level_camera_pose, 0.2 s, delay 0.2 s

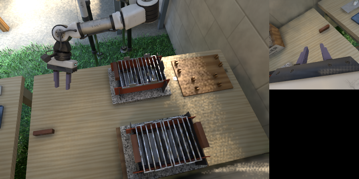R -304 644 322, -14 71 -69, -98 0 20, 40. Base. Camera 824, 3 90 43, 100 -3 0
R424661330486571431402500520040 B500500500

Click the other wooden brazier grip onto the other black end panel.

B500430500
